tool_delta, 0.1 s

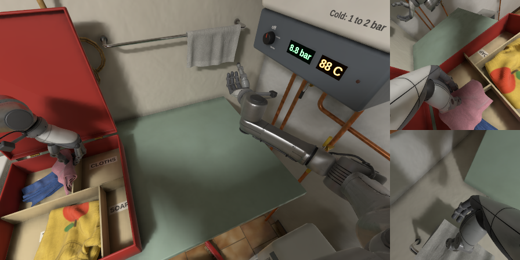R 181 378 718, -15 -53 84, -9 85 52, 49, tips 13 18 134, 25 84 135, 7 83 135, -11 84 131. L -438 527 357, -27 96 -12, -88 -29 -37, 5, tips 17 -43 133, 25 -65 136, 6 -65 136, -11 -60 131. Base. Head -12 46. Camera 646, 0 72 69, 100 0 0

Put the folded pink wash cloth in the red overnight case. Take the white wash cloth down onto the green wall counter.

R500500500500500500499t500500500r500500500 L499481507499500500495t502478491i498515494m500508497r500502500 B500500500
